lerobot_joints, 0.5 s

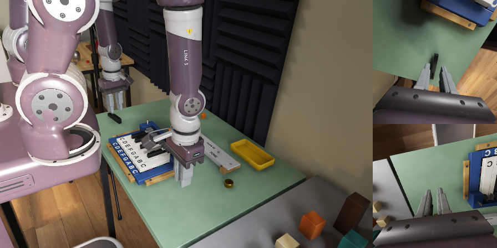R joints 12 16 36 123 2 6 -15, 304 -241 79, 0 0 -100, -1 100 0, 16. L joints 14 13 46 115 2 6 84, 302 250 60, -1 -1 -100, -98 -17 1, 26. Torso joints 700. Base. Camera 16 -668 541, 48 71 -50, 84 -54 5
{"right_j1.pos": 12.3, "right_j2.pos": 15.5, "right_j3.pos": 35.5, "right_j4.pos": 123.3, "right_j5.pos": 2.3, "right_j6.pos": 5.7, "right_j7.pos": -15.3, "right_grip.pos": 17, "left_j1.pos": 14.4, "left_j2.pos": 12.8, "left_j3.pos": 46.1, "left_j4.pos": 115.3, "left_j5.pos": 1.9, "left_j6.pos": 6.2, "left_j7.pos": 83.7, "left_grip.pos": 28, "t1.pos": 700.1, "forward.pos": 0.0, "left.pos": 0.0, "turn_left.pos": 0.0}

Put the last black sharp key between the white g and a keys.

{"right_j1.pos": 12.3, "right_j2.pos": 15.6, "right_j3.pos": 35.5, "right_j4.pos": 123.3, "right_j5.pos": 2.0, "right_j6.pos": 5.7, "right_j7.pos": -15.0, "right_grip.pos": 17, "left_j1.pos": 14.6, "left_j2.pos": 13.9, "left_j3.pos": 46.7, "left_j4.pos": 114.9, "left_j5.pos": 0.3, "left_j6.pos": 4.6, "left_j7.pos": 85.3, "left_grip.pos": 28, "t1.pos": 700.1, "forward.pos": 0.1, "left.pos": 0.0, "turn_left.pos": 0.0}
